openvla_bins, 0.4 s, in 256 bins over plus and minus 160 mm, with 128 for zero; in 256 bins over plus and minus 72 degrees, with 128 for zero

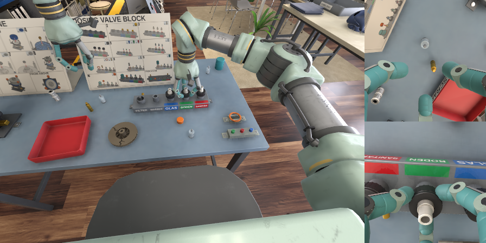R 15 -124 629, 1 61 79, -94 -28 22, 31, tips 0 -23 146, 22 9 145, -20 13 146. L -358 -206 537, 0 61 79, 93 30 -23, 45, tips 0 31 147, 26 -16 146, -26 -15 147. Base. Head -6 52. Camera 487, 0 -61 -79

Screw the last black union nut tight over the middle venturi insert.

128 123 121 128 127 127 71 128 108 136 154 134 140 108 149 141 128 128 128 128 128 128 80 128 128 128 128 128 128 128 128 128 128 128 128 128 128
